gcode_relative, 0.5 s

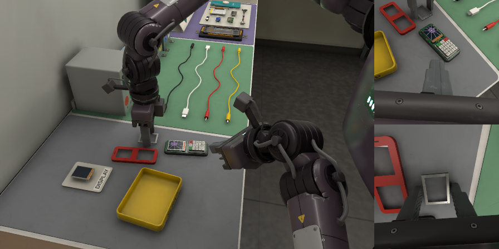R 492 -298 13, 0 0 -100, -4 -100 0, 43. L 322 -186 87, 53 -55 -64, -72 -69 0, 0. Base. Camera 376 280 544, 2 -76 -65, -100 -4 1

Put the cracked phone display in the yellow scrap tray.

T1 G91 G1 X-56.0 Y22.8 Z27.8 A0.1 B0.0 C0.5 S42.7
T2 G91 G1 X0.0 Y0.1 Z0.0 A0.0 B0.0 C0.0 S0.3
